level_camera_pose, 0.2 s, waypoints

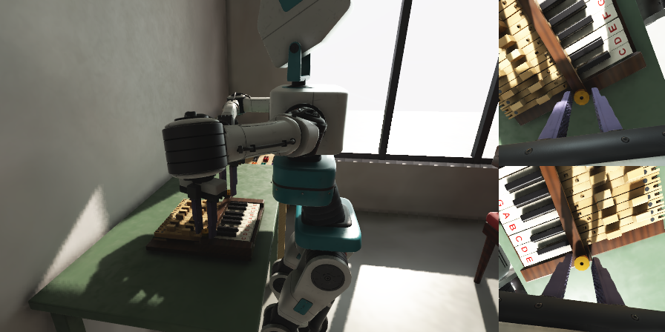R -84 443 942, 0 100 0, -79 0 61, 37. L -131 444 673, -1 100 0, 86 1 -51, 37. Base. Camera 525, 0 34 94, 100 1 0
R479611485500600500421500561037 L467611418499600500586501449037 B500500500

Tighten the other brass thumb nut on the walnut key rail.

R479611485500600500421500561019 L467611418499600500586501449018
